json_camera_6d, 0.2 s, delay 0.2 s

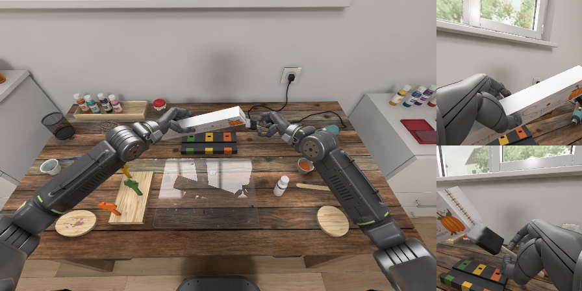R 123 -60 631, -71 20 67, 2 -95 31, 0, tips 14 29 91, 16 45 91, 5 38 52, -8 36 47, -18 35 43. L -81 -67 601, 79 19 59, 0 95 -31, 16, tips 13 -21 105, 17 -57 106, 4 -42 103, -10 -45 102, -24 -48 92. Base. Head 0 52. Camera 1439, 0 -62 -79
{"right": {"position": [0.123, -0.060, 0.631], "rotation": [-0.701, -0.234, -0.674, 0.023, -0.952, 0.306], "gripper": 0.000, "thumb": [0.014, 0.029, 0.091], "index": [0.016, 0.045, 0.091], "middle": [0.005, 0.038, 0.052], "ring": [-0.008, 0.036, 0.047], "little": [-0.018, 0.035, 0.043]}, "left": {"position": [-0.081, -0.067, 0.601], "rotation": [0.618, -0.246, -0.747, 0.004, 0.951, -0.309], "gripper": 0.016, "thumb": [0.013, -0.021, 0.105], "index": [0.017, -0.057, 0.106], "middle": [0.004, -0.042, 0.103], "ring": [-0.010, -0.045, 0.102], "little": [-0.024, -0.048, 0.092]}, "base": [0.000, 0.000, 0.000], "head": [0.001, 0.901]}

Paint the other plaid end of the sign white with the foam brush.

{"right": {"position": [0.141, -0.061, 0.627], "rotation": [-0.703, -0.234, -0.672, 0.024, -0.952, 0.306], "gripper": 0.000, "thumb": [0.014, 0.033, 0.089], "index": [0.017, 0.041, 0.089], "middle": [0.005, 0.038, 0.052], "ring": [-0.008, 0.036, 0.047], "little": [-0.018, 0.035, 0.043]}, "left": {"position": [-0.081, -0.067, 0.601], "rotation": [0.617, -0.246, -0.748, 0.004, 0.951, -0.309], "gripper": 0.001, "thumb": [0.014, -0.035, 0.101], "index": [0.017, -0.047, 0.103], "middle": [0.004, -0.042, 0.103], "ring": [-0.010, -0.045, 0.102], "little": [-0.024, -0.048, 0.092]}, "base": [0.000, 0.000, 0.000], "head": [0.001, 0.901]}
